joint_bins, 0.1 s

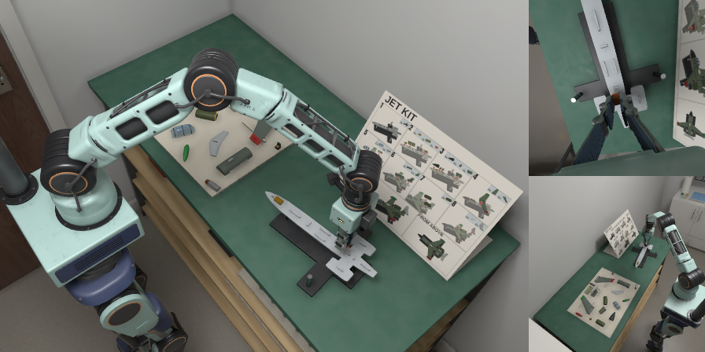R joints 29 53 -21 77 21 54 27, 477 -396 112, 0 1 -100, 99 14 0, 14. Torso joints 455. Base. Camera -69 -756 1203, 38 47 -80, 78 -63 0

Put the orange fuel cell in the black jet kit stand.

129 130 128 124 128 129 128 20 128 128 128 128
